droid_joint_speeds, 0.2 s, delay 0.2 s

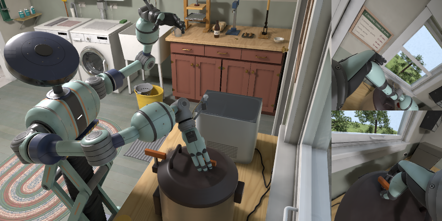R joints 107 7 -96 68 62 -101 126, 694 -57 342, 32 9 -94, 41 -91 5, 37, tips 14 21 124, 21 73 125, 4 73 125, -12 74 122. L joints 90 68 -18 104 98 -79 91, 435 316 700, 33 -92 -22, -94 -33 -3, 96, tips 15 12 123, 21 -106 124, 4 -106 125, -13 -107 122. Torso joints 472. Camera 846 -780 1061, -32 77 -55, 94 34 -6

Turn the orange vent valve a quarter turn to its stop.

[0.05, 0.55, -0.12, 0.72, -0.39, 1.05, -1.29, 0.61, 0.000, 0.000, 0.000, 0.000, 0.000, 0.000, 0.000, 0.000, 0.000, 0.000, 0.000, 0.000, -0.03, 0.01, 0.01, -0.02, 0.01, 0.01, -0.03, 0.00, 0.000, 0.000, 0.000, 0.000, 0.000, 0.000, 0.000, 0.000, 0.000, 0.000, 0.000, 0.000, 0.001]
